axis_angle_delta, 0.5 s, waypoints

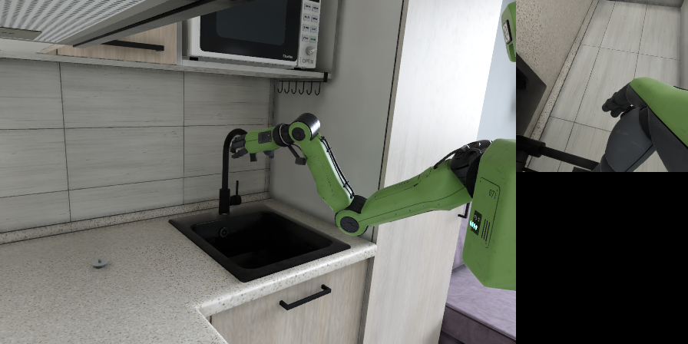R 616 -425 1166, 30 -82 -48, 95 32 3, 96, tips 15 -12 123, 21 105 125, 4 106 125, -13 107 122. Camera 434 658 1366, 14 -96 -22, -99 -16 5

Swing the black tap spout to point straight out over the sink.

done
